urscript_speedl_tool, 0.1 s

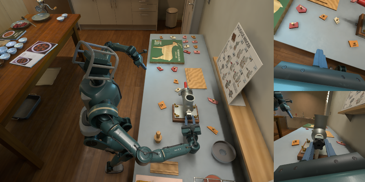R 302 980 661, 11 2 99, 93 -35 -10, 34. L 23 938 1147, 50 87 0, 1 0 -100, 0. Base. Camera 1118, -4 73 69, 100 5 0

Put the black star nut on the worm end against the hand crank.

speedl(in_tool([0.000, 0.000, 0.012, 0.00, 0.00, 0.00]), a=5) # right
rq_move(196) # right
speedl(in_tool([0.000, 0.000, 0.000, 0.00, 0.00, 0.00]), a=5) # left
rq_move(255) # left
set_base([0.000, 0.000, 0.00])
